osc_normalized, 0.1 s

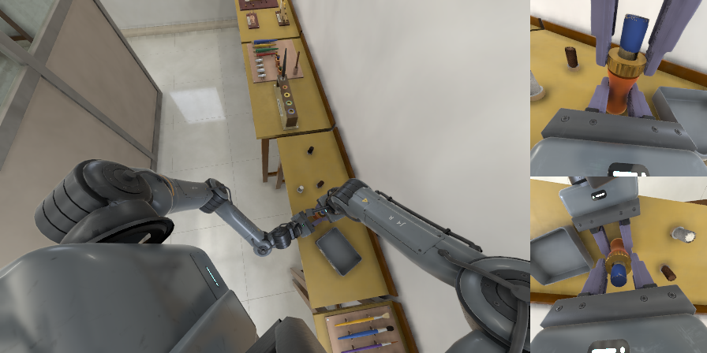R 458 -5 99, 1 0 -100, 22 98 0, 43. L 463 -6 40, 97 -16 -21, -16 -99 -1, 34. Base. Camera 195 44 828, 23 28 -93, 78 -63 0

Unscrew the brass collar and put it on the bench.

[0.001, 0.001, -0.012, 0.000, 0.000, 0.000, 0.29, 0.000, 0.000, 0.000, 0.000, 0.000, 0.000, 1.00, 0.000, 0.000, 0.000]
